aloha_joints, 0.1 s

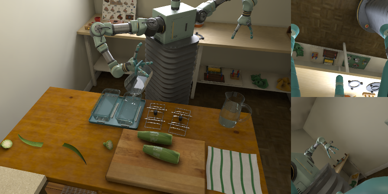R joints 56 106 -111 119 8 95 162, 264 -364 313, 53 75 39, 37 21 -90, 142, tips 0 -108 127, 104 61 118, -104 61 118. L joints 8 111 2 125 -100 105 -90, 301 428 302, 0 0 -100, 0 -100 0, 142, tips 0 82 147, 71 -41 147, -71 -41 147. Torso joints 455. Base. Camera 1283 -1014 1031, -65 40 -65, 52 85 0
[0.146, 1.933, 0.032, 2.183, -1.747, 1.828, -1.567, 1.00, 0.000, 0.082, 0.147, 0.071, -0.041, 0.147, -0.071, -0.041, 0.147, 0.983, 1.857, -1.938, 2.070, 0.133, 1.664, 2.823, 1.00, 0.000, -0.108, 0.127, 0.104, 0.061, 0.118, -0.104, 0.061, 0.118, 0.455, 0.000, 0.000, 0.000]

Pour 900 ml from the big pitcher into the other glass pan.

[0.147, 1.936, 0.034, 2.180, -1.744, 1.831, -1.571, 1.00, 0.000, 0.082, 0.147, 0.071, -0.041, 0.147, -0.071, -0.041, 0.147, 0.928, 1.861, -1.895, 2.078, 0.139, 1.665, 2.813, 1.00, 0.000, -0.109, 0.127, 0.107, 0.062, 0.111, -0.106, 0.061, 0.111, 0.453, 0.000, 0.000, 0.000]
